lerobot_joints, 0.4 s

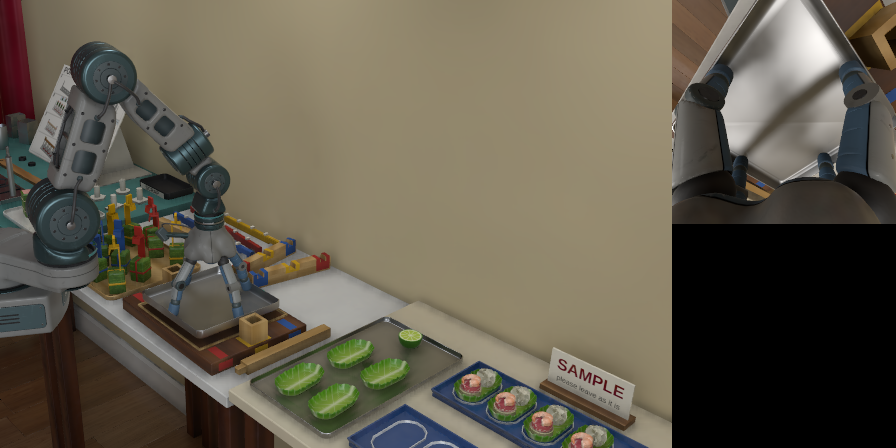R joints 39 -53 13 134 0 33 -13, 460 -40 64, 0 0 -100, 89 45 0, 160, tips 0 -91 158, 96 0 156, 0 89 160, -94 0 157. Torso joints 586. Base. Camera 267 -1558 879, 27 88 -39, 96 -27 3
{"j1.pos": 39.4, "j2.pos": -52.9, "j3.pos": 12.7, "j4.pos": 134.2, "j5.pos": -0.1, "j6.pos": 33.1, "j7.pos": -13.1, "grip.pos": 100, "thumb_x.pos": 0.0, "thumb_y.pos": -91.0, "thumb_z.pos": 157.7, "index_x.pos": 95.7, "index_y.pos": 0.0, "index_z.pos": 156.3, "middle_x.pos": 0.0, "middle_y.pos": 89.2, "middle_z.pos": 159.8, "ring_x.pos": -94.1, "ring_y.pos": 0.0, "ring_z.pos": 157.3, "t1.pos": 586.1, "forward.pos": 0.0, "left.pos": 0.0, "turn_left.pos": 0.0}

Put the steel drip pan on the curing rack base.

{"j1.pos": 39.5, "j2.pos": -52.8, "j3.pos": 12.8, "j4.pos": 134.3, "j5.pos": -0.1, "j6.pos": 32.8, "j7.pos": -13.0, "grip.pos": 100, "thumb_x.pos": 0.0, "thumb_y.pos": -117.6, "thumb_z.pos": 143.2, "index_x.pos": 95.2, "index_y.pos": 0.0, "index_z.pos": 156.8, "middle_x.pos": 0.0, "middle_y.pos": 130.7, "middle_z.pos": 130.0, "ring_x.pos": -102.6, "ring_y.pos": 0.0, "ring_z.pos": 152.9, "t1.pos": 586.2, "forward.pos": 0.2, "left.pos": 0.0, "turn_left.pos": 0.0}
